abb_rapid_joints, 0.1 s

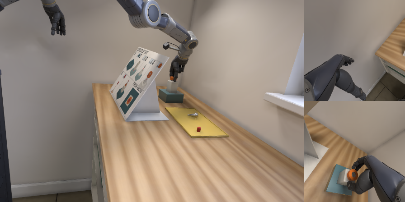R joints 23 61 -9 12 45 -55 -72, 675 -340 967, 0 0 -100, 84 55 0, 42, tips 17 18 124, 23 75 125, 6 75 125, -10 41 61, -22 40 55. L joints 62 43 -93 131 11 -109 70, 387 199 1131, 0 0 -100, -91 -42 0, 96, tips 15 12 123, 21 -106 124, 4 -106 125, -13 -107 122, -28 -104 102. Torso joints 788. Base. Camera -421 -699 1184, 88 38 -30, 43 -90 12
T_ROB_R: MoveAbsJ [23.0,61.0,-8.9,11.7,45.1,-54.9,-71.6], vmax, fine, tool0;
T_ROB_R: g_MoveTo 42.0;
T_ROB_R: Set_thumb [17.4,18.5,124.0];
T_ROB_R: Set_index [23.4,75.4,125.4];
T_ROB_R: Set_middle [6.4,75.5,125.0];
T_ROB_R: Set_ring [-10.1,41.3,60.6];
T_ROB_R: Set_little [-21.6,39.6,55.2];
T_ROB_L: MoveAbsJ [61.9,43.2,-92.7,131.4,11.0,-108.7,69.7], vmax, fine, tool0;
T_ROB_L: g_MoveTo 96.0;
T_ROB_L: Set_thumb [15.1,12.0,123.1];
T_ROB_L: Set_index [21.1,-105.7,124.2];
T_ROB_L: Set_middle [4.0,-106.2,125.3];
T_ROB_L: Set_ring [-12.5,-106.9,121.5];
T_ROB_L: Set_little [-28.1,-104.4,102.2];
Set_torso [788.4];
Set_base [0.0,0.0,0.0];

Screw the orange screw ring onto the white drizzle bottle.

T_ROB_R: MoveAbsJ [23.2,59.7,-9.4,14.3,44.3,-54.9,-68.8], vmax, fine, tool0;
T_ROB_R: Set_thumb [16.1,18.1,124.0];
T_ROB_R: Set_index [23.3,75.2,125.3];
T_ROB_R: Set_middle [6.5,75.5,125.4];
T_ROB_R: Set_ring [-10.1,39.3,64.4];
T_ROB_R: Set_little [-21.4,39.8,57.9];
Set_base [0.1,0.0,0.0];
